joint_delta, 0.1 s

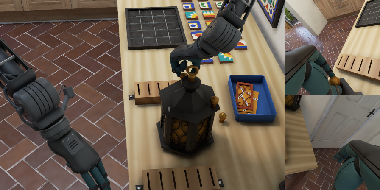R joints -45 15 0 119 13 -35 -4, 265 -260 1005, 1 0 -100, 99 17 1, 96, tips 15 -12 123, 21 106 124, 4 106 125, -13 107 122. L joints 24 49 -84 109 70 -73 -109, 149 175 995, 1 -1 -100, 97 24 1, 10, tips 17 -29 124, 15 -63 125, 7 -45 62, -10 -43 56. Torso joints 702. Base. Camera 733 -499 1752, -55 47 -69, 65 76 0

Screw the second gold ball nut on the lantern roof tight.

L501499499500500497500490t499488496i502511497m500500500r500500500 B500500500
